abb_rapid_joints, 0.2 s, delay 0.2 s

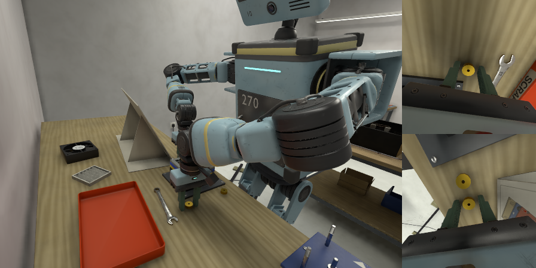R joints 92 53 -118 132 60 -68 -7, 278 -224 12, 0 0 -100, 100 5 0, 37. L joints 92 23 -111 103 -104 69 -4, 390 81 13, 0 0 -100, 100 5 0, 37. Torso joints 504. Base. Camera 621 542 432, -45 -82 -34, -89 46 8
T_ROB_R: MoveAbsJ [91.8,53.2,-118.4,131.9,60.4,-68.2,-6.8], vmax, fine, tool0;
T_ROB_R: g_MoveTo 37.4;
T_ROB_L: MoveAbsJ [92.5,23.4,-110.7,102.8,-103.6,68.7,-3.7], vmax, fine, tool0;
T_ROB_L: g_MoveTo 37.4;
Set_torso [504.1];
Set_base [0.0,0.0,0.0];

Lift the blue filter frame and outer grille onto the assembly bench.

T_ROB_R: MoveAbsJ [91.8,53.2,-118.4,132.1,60.4,-68.2,-6.9], vmax, fine, tool0;
T_ROB_L: MoveAbsJ [92.5,23.5,-110.7,103.0,-103.7,68.8,-3.4], vmax, fine, tool0;
Set_base [-0.2,0.2,0.0];
